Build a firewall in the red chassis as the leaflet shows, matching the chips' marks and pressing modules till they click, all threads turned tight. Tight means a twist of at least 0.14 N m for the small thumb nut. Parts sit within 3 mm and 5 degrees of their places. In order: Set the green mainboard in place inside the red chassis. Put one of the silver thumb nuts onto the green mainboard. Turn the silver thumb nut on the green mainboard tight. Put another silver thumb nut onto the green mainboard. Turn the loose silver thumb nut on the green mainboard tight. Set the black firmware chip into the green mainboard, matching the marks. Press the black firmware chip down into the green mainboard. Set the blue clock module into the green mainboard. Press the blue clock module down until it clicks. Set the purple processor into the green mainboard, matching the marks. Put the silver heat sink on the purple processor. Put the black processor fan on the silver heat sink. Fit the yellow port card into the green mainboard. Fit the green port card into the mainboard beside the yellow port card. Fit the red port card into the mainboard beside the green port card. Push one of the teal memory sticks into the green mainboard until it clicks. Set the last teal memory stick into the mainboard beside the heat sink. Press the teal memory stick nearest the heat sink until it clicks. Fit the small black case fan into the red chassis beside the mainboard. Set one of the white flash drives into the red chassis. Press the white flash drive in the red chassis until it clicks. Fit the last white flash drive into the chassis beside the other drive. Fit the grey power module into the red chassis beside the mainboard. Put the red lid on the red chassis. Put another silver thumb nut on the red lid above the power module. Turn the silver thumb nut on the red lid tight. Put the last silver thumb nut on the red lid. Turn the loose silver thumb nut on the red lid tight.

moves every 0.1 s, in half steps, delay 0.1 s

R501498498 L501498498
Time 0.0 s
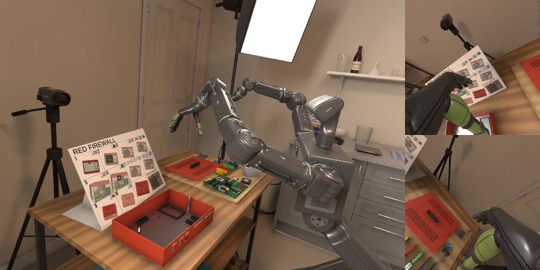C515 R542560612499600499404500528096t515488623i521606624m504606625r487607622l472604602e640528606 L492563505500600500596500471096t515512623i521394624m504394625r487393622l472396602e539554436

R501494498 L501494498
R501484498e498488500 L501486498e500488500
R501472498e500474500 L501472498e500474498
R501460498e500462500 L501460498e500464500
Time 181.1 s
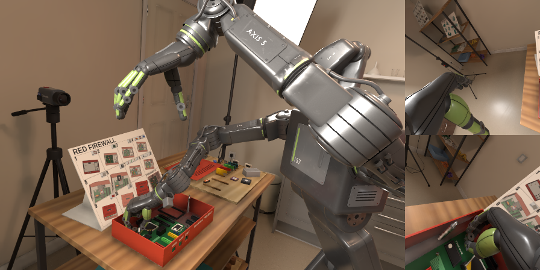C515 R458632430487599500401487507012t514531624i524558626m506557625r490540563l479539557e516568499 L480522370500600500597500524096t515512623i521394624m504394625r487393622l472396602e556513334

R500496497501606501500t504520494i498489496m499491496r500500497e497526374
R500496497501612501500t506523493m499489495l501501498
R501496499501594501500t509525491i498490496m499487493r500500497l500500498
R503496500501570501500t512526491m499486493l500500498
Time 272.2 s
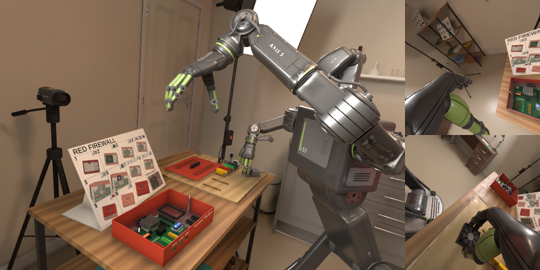C515 R574618558499600500467500406044t515518624i524577625m506576625r490543556l478542551e648543587 L498522405500600500597500523096t515512623i521394624m504394625r487393622l472396602e573513369

R449440440500480500500t502532491i499484497m500483495
R433458422500474500500t502529492i498486497m500485495
R423476413500472500500t502527493i498487498m500486496e369514542
R418488409500474500500t502526494
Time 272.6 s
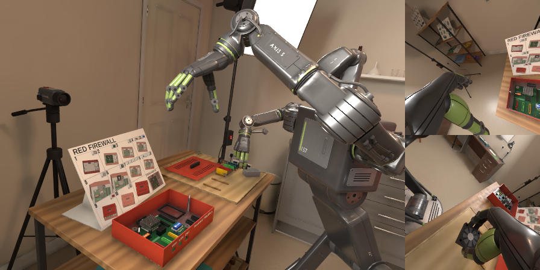C515 R560609543500600500484500401044t515517624i523577625m506576625r490543556l478542551e627543595 L498522405500600500597500523096t515512623i521394624m504394625r487393622l472396602e573513369

R420496407499480501500t502525494i499488498
R421498406499484501500
R422498407499488501500m499487496
R421496409t502528493i499486498m499485496
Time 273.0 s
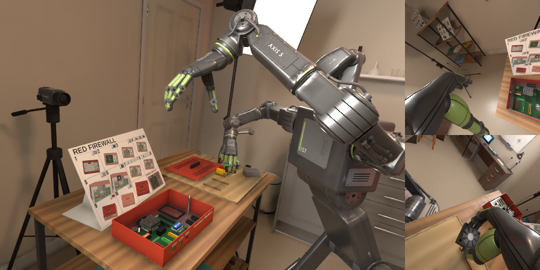C515 R542608523500600500498500400044t515517624i524577625m506576625r490543556l478542551e593543596 L497522404500600500597500523096t515512623i521394624m504394625r487393622l472396602e573513369

R421496409t502530492i499485497m499484495
R421498409500504503500t502531492
R421498409500508503500e386496441
R420498410499510501500t502530492e397492435
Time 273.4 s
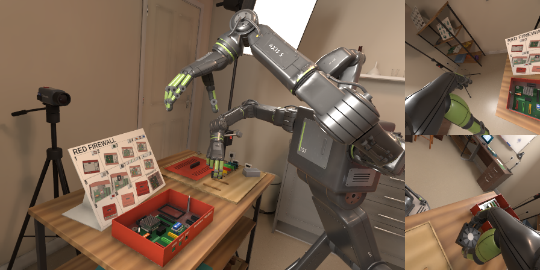C515 R524608503500600500496500400044t515517624i524577625m506576625r490543556l478542551e566543585 L497522404500600500597500523096t515512623i521394624m504394625r487393622l472396602e573513369

R420498410499514501500e405492429
R420498410500516503500
R420496410500518503500
R420498410500520503500
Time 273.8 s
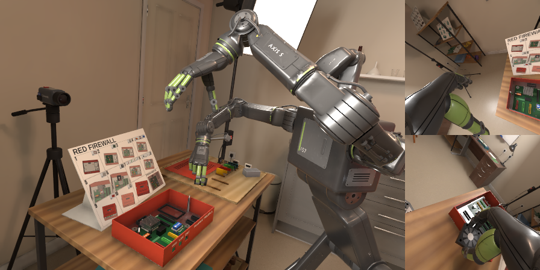C515 R507608483500600500485500401044t515517624i524577625m506576625r490543556l478542551e547542569 L497522404500600500597500523096t515512623i521394624m504394625r487393622l472396602e573513369

R418498411499522501500e435498411
R418498411499524501500e445496406
R418498411500526503500e452498402
R418500411500526503500e459502394
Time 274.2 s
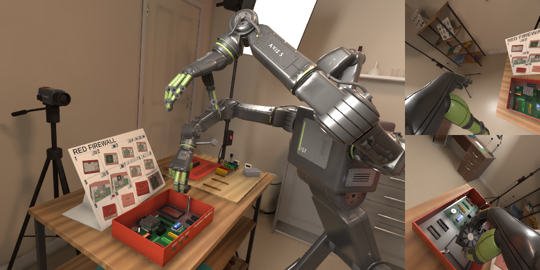C515 R489608463501600500469500405044t515517624i524577625m506576625r490543556l478542551e535541548 L497522404500600500597500523096t515512623i521394624m504394625r487393622l472396602e573513369

R420504413500526503500
R421512417500526503500
R432526429500524503500
R450544451500518503500
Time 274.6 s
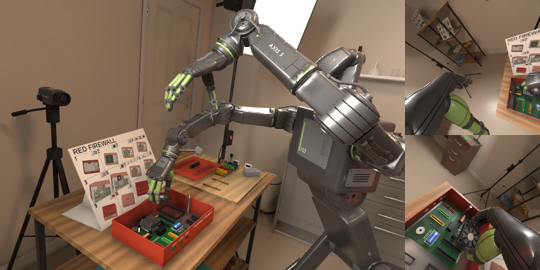C515 R473611444501600500452500412044t515517624i524577625m506576625r490543556l478542551e529545523 L497522404500600500597500523096t515512623i521394624m504394625r487393622l472396602e573513369

R469554474500512503500
R486554495
R497538506
R500516508
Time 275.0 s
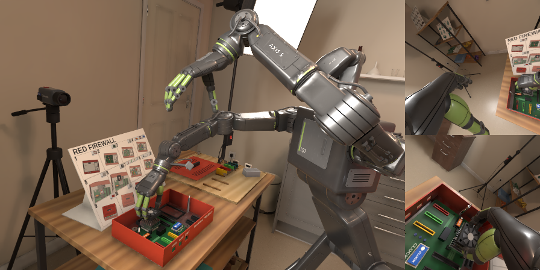C515 R469622440500600500448500415044t515517624i524577625m506576625r490543556l478542551e530553515 L497522404500600500597500523096t515512623i521394624m504394625r487393622l472396602e573513369

R500502506500500503500
hold
hold
hold
hold
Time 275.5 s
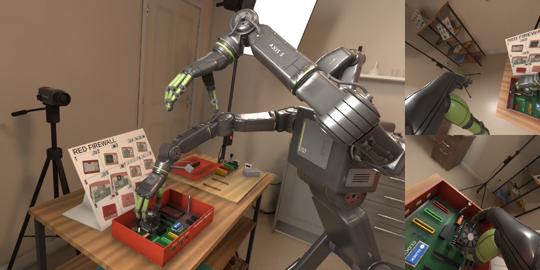C515 R468622440499600500448499415044t515517624i524577625m506576625r490543556l478542551e530553515 L497522404500600500597500523096t515512623i521394624m504394625r487393622l472396602e573513369

R504498504
hold
hold
hold
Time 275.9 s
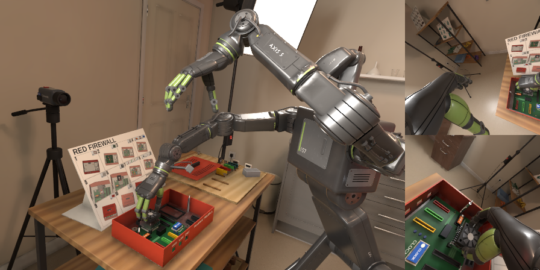C515 R469623441499600500448499415044t515517624i524577625m506576625r490543556l478542551e530553516 L497522404500600500597500523096t515512623i521394624m504394625r487393622l472396602e573513369

R504498504
R504502504497500500500
R504504504e498502496
R504506501
R503502500
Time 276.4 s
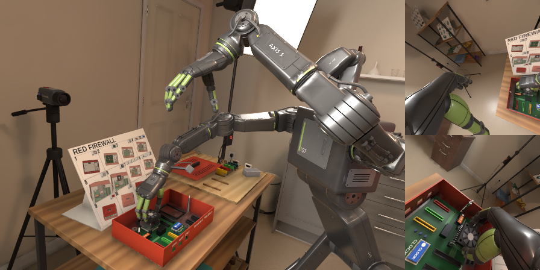C515 R469624441499600499448498415044t515517624i524577625m506576625r490543556l478542551e530553516 L497522404500600500597500523096t515512623i521394624m504394625r487393622l472396602e573513369

R504504501
R503504500
R503504500
R504504501
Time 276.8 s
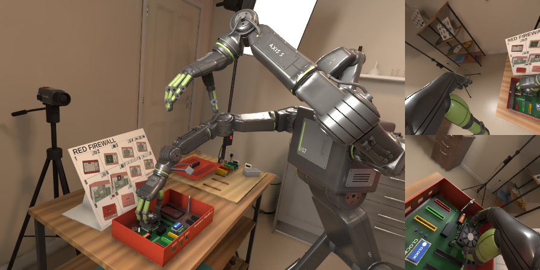C515 R469625441499600499448498415044t515517624i524577625m506576625r490543556l478542551e530554516 L497522404500600500597500523096t515512623i521394624m504394625r487393622l472396602e573513369

R503506503
R503510503
R504512501
R504516501
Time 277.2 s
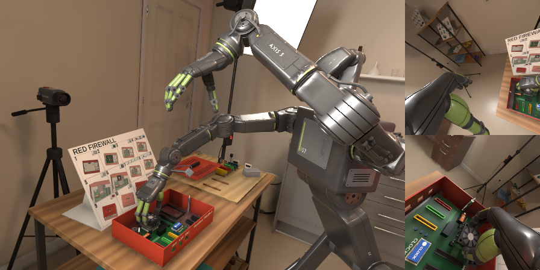C515 R469626441499600498448498415044t515517624i524576625m506576625r490543556l478542551e530555515 L498522404500600500597500523096t515512623i521394624m504394625r487393622l472396602e573513369

R504522501
R504524501
R506524503t503533491i498485497m500484495
Rt503535490i498484497
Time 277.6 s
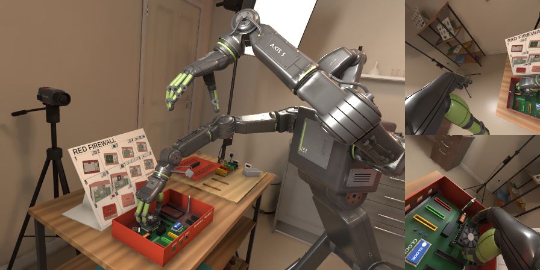C515 R469627441498600498448497415044t515516624i524576625m506575624r490543556l478542551e530556514 L498521404500600500597500523096t515512623i521394624m504394625r487393622l472396602e573513369

Rt503537489i498483496m500483495
R504514504
R504508504
R504504504
R504500504
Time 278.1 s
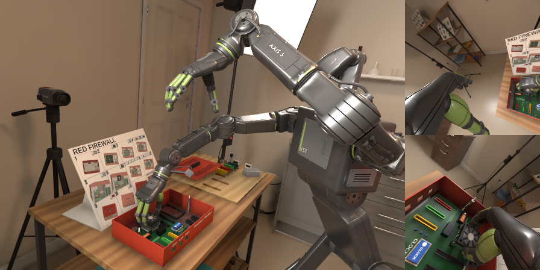C515 R469627441499600499448498415044t515517624i523576625m506576625r490543556l478542551e530556515 L497522404500600500597500523096t515512623i521394624m504394625r487393622l472396602e573513369

R506498503
R504500501500500500500t503535490i499483497
hold
Rt503533491i499484497m499484495
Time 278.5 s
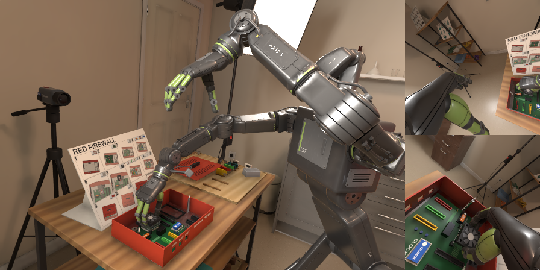C515 R469627441499600499448499415044t515517624i524576625m507576625r490543556l478542551e530556515 L497522404500600500597500523096t515512623i521394624m504394625r487393622l472396602e573513369

Rt503532492i498485497m499484496
R503496503t502531492m499485496
R503494503t502530492
R503492503
R503490503
hold
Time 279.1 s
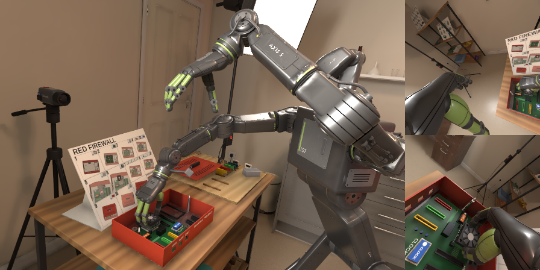C515 R469627441500600499448499415044t515517624i523576625m506576625r490543556l478542551e530555516 L497522404500600500597500523096t515512623i521394624m504394625r487393622l472396602e573513369

hold
Rt501515498i499492499m500492498
Rt500499500i500499500m500499500
Rt500498500i500502500m500502500
Rt500496500i500504500m500504500
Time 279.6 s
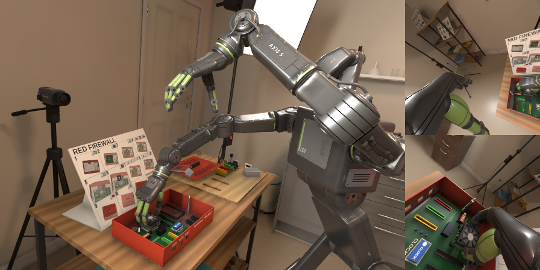C515 R469626441499600499448499415048t515515624i523578626m506578626r490543556l478542551e530555516 L497522404500600500597500523096t515512623i521394624m504394625r487393622l472396602e573513369

Rt500492500i500507500m500507500r500499502l500499501
Rt500494500i500507500r500496503l501497503
Rt500497500i500502500m500502500r500499505l501498505
Rt500501500r500499504l500499503
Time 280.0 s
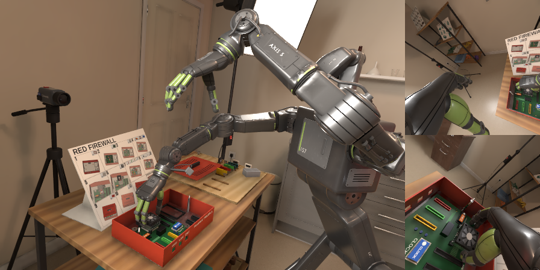C515 R469626441499600499448498415061t515509624i523585626m506584626r490540559l479539554e530555516 L498522404500600500597500523096t515512623i521394624m504394625r487393622l472396602e573513369

R503490500r500501505l500500502
R504476501r500499505l500500502
R504462501
R504454501r500500502
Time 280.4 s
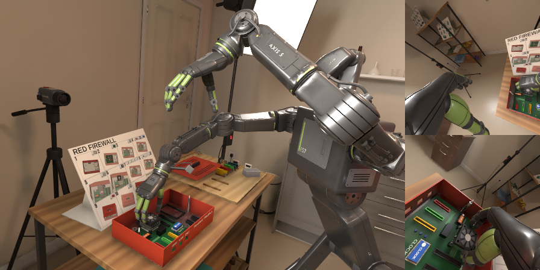C515 R469622441499600499448499415058t515510624i523583626m506583626r490540565l478539557e530552517 L497522404500600500597500523096t515512623i521394624m504394625r487393622l472396602e573513369

R503460500r500500501l500500502
R501478501
hold
Rl501500501
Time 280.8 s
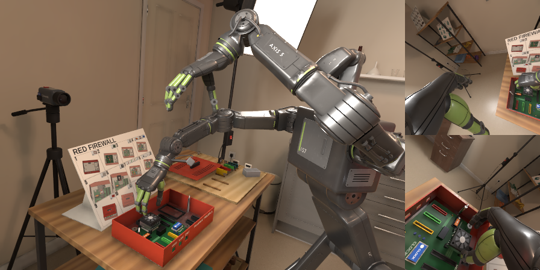C515 R469617441499600499448499415058t515510624i523583626m506583626r490540566l478539559e529550518 L497522404500600500597500523096t515512623i521394624m504394625r487393622l472396602e573513369

Rl501500501
R507488507t500512500i500489500m500488500
R512470516500498500500e499478521
R521458539500494500500t500511500i500488500m500487500e499468545
R537462564500490500500t500510500i500492500e505472575
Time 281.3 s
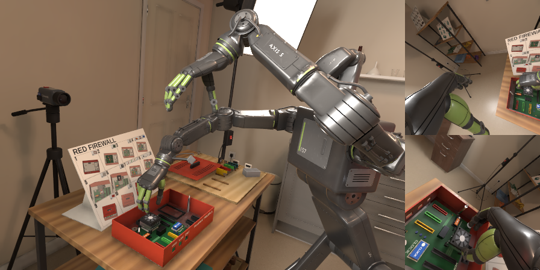C515 R470613443499600499449498414038t515520625i523574626m506573626r490540566l479539559e529545524 L497522404500600500597500523096t515512623i521394624m504394625r487393622l472396602e573513369

R548472587500488500500t500508500i500494500m500494500e516476601
R554484601500488500500t500504500i500494500m500495500
R560494606499488499500i500498499m500498499
R560496606499488499500t501507498i500494499m500495498r500500499l500500499
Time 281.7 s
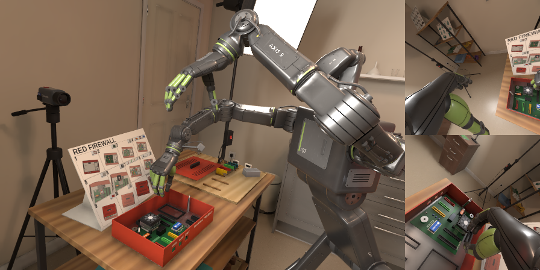C515 R480608462498600498456498410023t515528625i523566626m506565626r490540566l479539559e535541548 L497522404500600500597500523096t515512623i521394624m504394625r487393622l472396602e573513369

R560498606500490500500t500502500i500499500m501500500r500500501l500500501e550502600
R560500606501490499500e556502595
R560500606501492499500r500500501l500500501e565504589
R560500606501494499500e572506585
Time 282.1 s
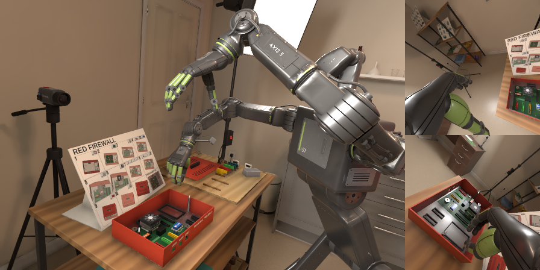C515 R493608486498600498463497407019t515530624i523564625m507564625r490540567l479539560e548541569 L497522404500600500597500523096t515512623i521394624m504394625r487393622l472396602e573513369

R560498606500496500500e580504579
R560500606e585504573
R560500606
R560498606500500497500
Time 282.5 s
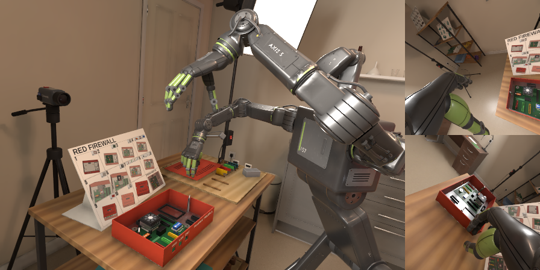C515 R505608509498600497465497406020t515529625i523564626m507565626r490540567l479539560e567542586 L497522405500600500597500523096t515512623i521394624m504394625r487393622l472396602e573513369

R558498605500502497500
R558498605501504499500
R558498605500508500500
R560500604500510500500
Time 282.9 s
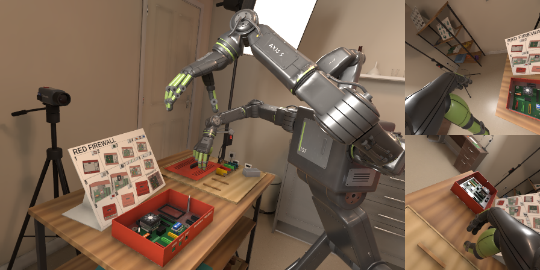C515 R517608532498600497463497407020t515529625i523564626m507565626r490540567l479539560e590543595 L497522405500600500597500523096t515512623i521394624m504394625r487393622l472396602e573513369

R560500604500510500500
R558498605501510499500e595506506
R555506602501512499500e584510501
R555520597500512500500e573506497
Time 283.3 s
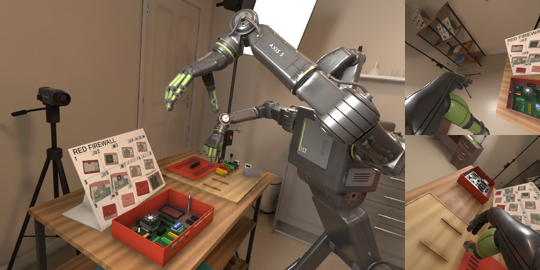C515 R530609555498600497455496411020t515529625i523564626m507565626r490540567l479539560e612544597 L498522405500600500597500523096t515512623i521394624m504394625r487393622l472396602e573513369

R550534584500510500500e554504495
R538546568501508499500e531508496
R525550544
R514548523500502500500
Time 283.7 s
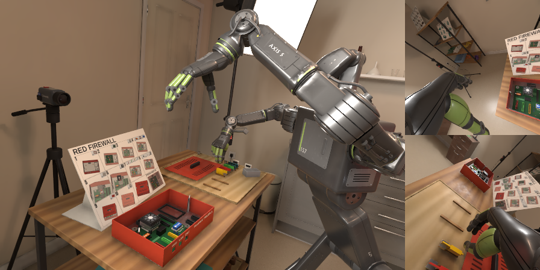C515 R539617572498600497449496414020t515529625i523564626m507565626r490540567l479539560e620545596 L498522405500600500597500523096t515512623i521394624m504394625r487393622l472396602e573514369

R506534508
R504514501
hold
hold
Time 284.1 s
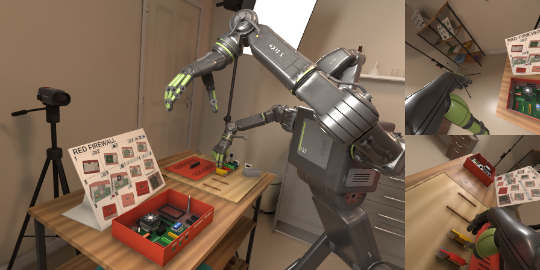C515 R540624574497600497449496414020t515529625i523564626m507565626r490540567l479539560e619546596 L497522405500600500597500523096t515512623i521394624m504394625r487393622l472396602e573514369

hold
R501498499
R501498496
hold
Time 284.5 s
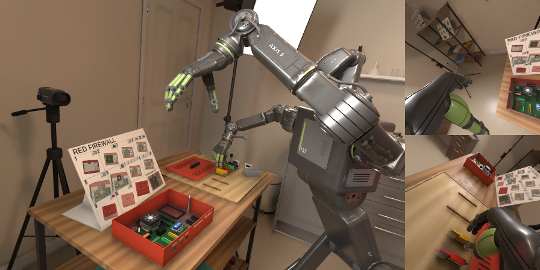C515 R540624574498600497449496414020t515529625i523564626m507565626r490540567l479539560e619546596 L497522405500600500597500523096t515512623i521394624m504394625r487393622l472396602e573514369

hold
hold
R503510500
R503522500
R501524501
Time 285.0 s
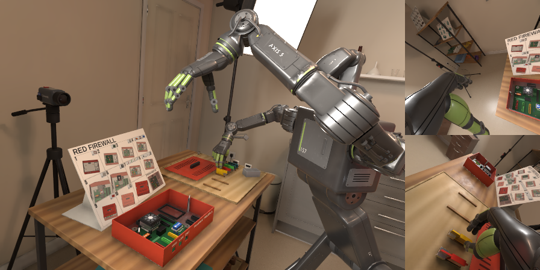C515 R540625574498600497449496414020t515529625i523564626m507565626r490540567l479539560e618546597 L497522404500600500597500523096t515512623i521394624m504394625r487393622l472396602e573514369

R501520501
R501510499
hold
hold
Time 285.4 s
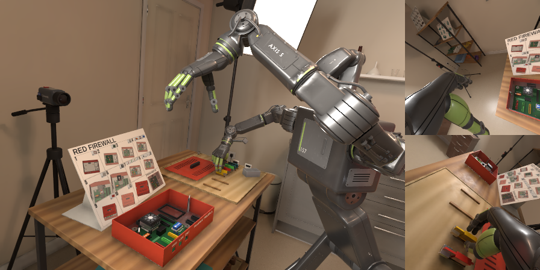C515 R540629574498600497449496414020t515529625i523564626m507565626r490540567l479539560e617547597 L497522405500600500597500523096t515512623i521394624m504394625r487393622l472396602e573514369

Rt500506500i500495500m500494500
hold
Rt500506500i500494500m500494500
Rt500505499i500497499m499497499r500500499
Rt501516494i499492497m499492496r500500497l500500498
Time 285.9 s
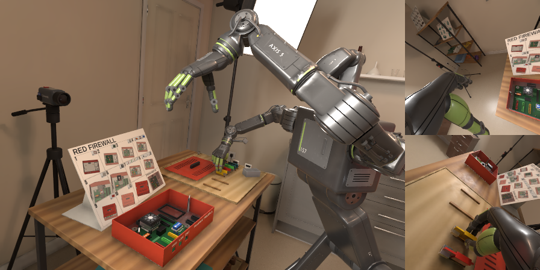C515 R540629574497600497449496414009t515535625i523559626m507559626r490540567l479539560e617547597 L497522404500600500597500523096t515512623i521394624m504394625r487393622l472396602e573514369

Rt503525489i498488495m499488494l501500497
Rr500500497
R503496497t503525489i498486495m499487494r500500497l501501497
R503492497r500500497
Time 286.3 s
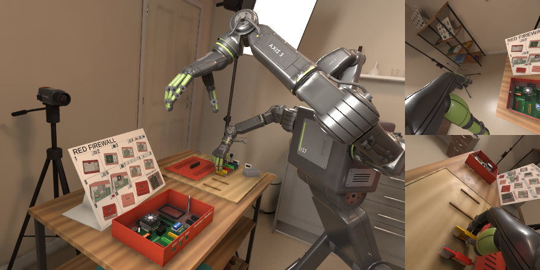C515 R540629574497600497449496414005t515538624i524558625m507558625r490540563l479539557e617547597 L497522405500600500597500523096t515512623i521394624m504394625r487393622l472396602e573514369

R501486499r500500497l500500498
R501480499t503523490i497488495m499488494r500500497l500500498
R501470499t502521491i497489495m499490495l500500498
R504462498t502518493i497490496m500491496r500501497l500501498
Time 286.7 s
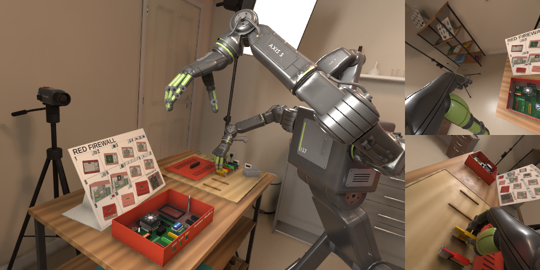C515 R540626574497600497449496414004t515538624i524557625m506557625r490540560l479540554e618546596 L497522405500600500597500523096t515512623i521394624m504394625r487393622l472396602e573514369

R504460498t502517493i498491496l500501498
R501462499m500492496l500501498
R501476499t502517494i498491497r499501498
hold
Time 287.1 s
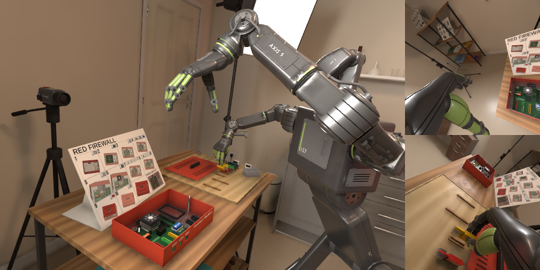C515 R540619574497600497449496414005t515538624i524557625m506557625r490541557l478541552e621545596 L498522404500600500597500523096t515512623i521394624m504394625r487393622l472396602e573514369

R501496499t502520492i498489496m499490495r499501499l500501499
Rr500502499
R501492499t502519492i499490496m500491496
R501474496
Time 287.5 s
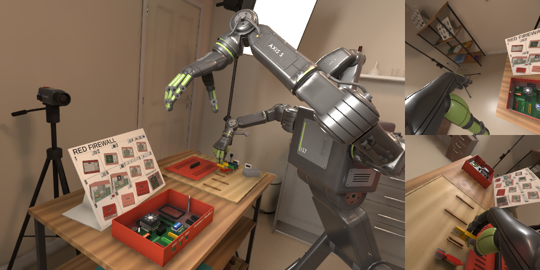C515 R540618574498600497449496414005t515538624i524557625m506557625r490543556l478542551e621545596 L497522405500600500597500523096t515512623i521394624m504394625r487393622l472396602e573514369

R499452486
R491438462500498500500t502518493
R480434439500496500500
R472448415500492500500e466498504
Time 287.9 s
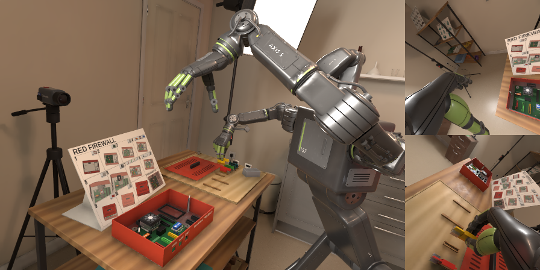C515 R538608569497600497449496414005t515537624i524557625m507557625r490543556l478542551e621543596 L498522405500600500597500523096t515512623i521394624m504394625r487393622l472396602e573514369

R466464395500492500500e451502506
R463480387500490500500i498491497m499492496
R463492384499490501500t502517494
R463498384497490500500
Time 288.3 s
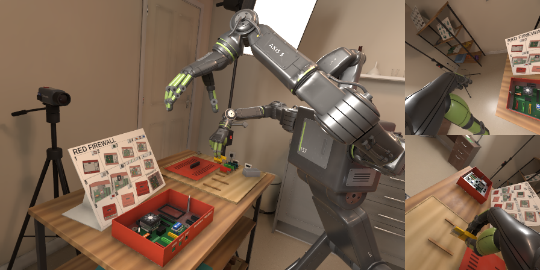C515 R531602547498600497456497410005t515538624i524557625m507557625r490543556l478542551e606542597 L497522404500600500597500523096t515512623i521394624m504394625r487393622l472396602e573513369

R464498385499490501500
R464496385499490501500
R463496384499492501500
R463498384499494501500t502516494i498492497m499493497
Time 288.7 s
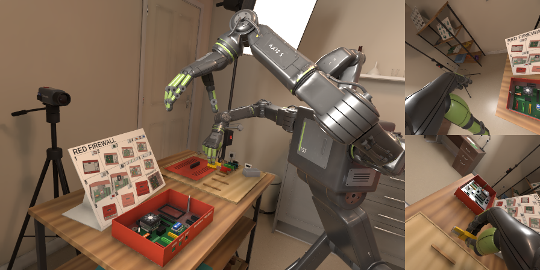C515 R522602522499600496462496407005t515537624i524557625m507557625r490543556l478542551e583543593 L497522405500600500597500523096t515512623i521394624m504394625r487393622l472396602e573513369

R464498385499496501500
R464496385t502515495e394498444
R464496385e398494434
R464496385e403494425
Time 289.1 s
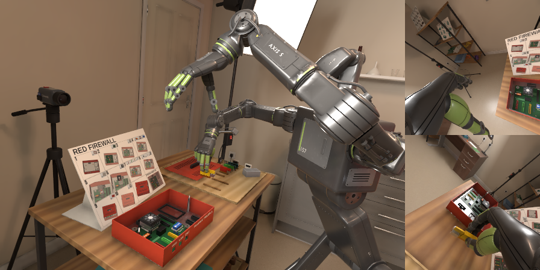C515 R513602497499600496465495407005t515537624i524557625m507557625r490543556l478542551e560543581 L497522404500600500597500523096t515512623i521394624m504394625r487393622l472396602e573513369

R464498385499504501500
R463496387497506503500
R463498387500508503500
R463498387500510503500
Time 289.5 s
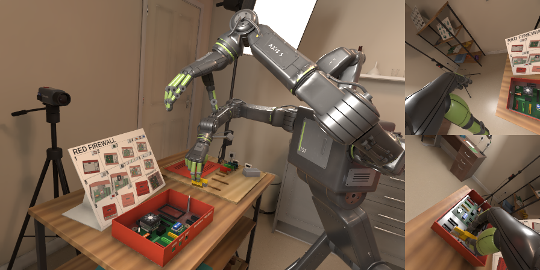C515 R505602472498600495462495408005t515537624i524557625m507557625r490543556l478542551e543543562 L497522404500600500597500523096t515512623i521394624m504394625r487393622l472396602e573513369

R463498387499512501500t502514495i498493497m499494497e442496395
R463502387499514501500
R461508388500516503500
R464524397500516503500t502516494i499492497m499493497
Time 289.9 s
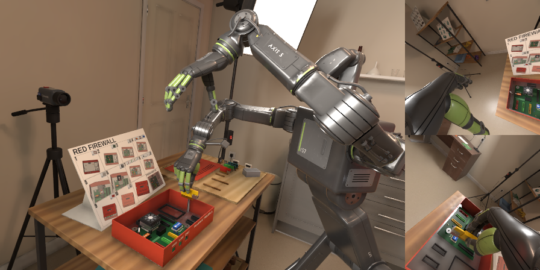C515 R496602447498600495454495411005t515537624i523557625m506557625r490543556l478542551e532543539 L497522404500600500597500523096t515512623i521394624m504394625r487393622l472396602e573513369

R469544412499514501500t503518493i499491496m499492496
R482562448i499490496
R492574485t503519493e500538467
R497568506500502503500t502520492i498489496m500491496
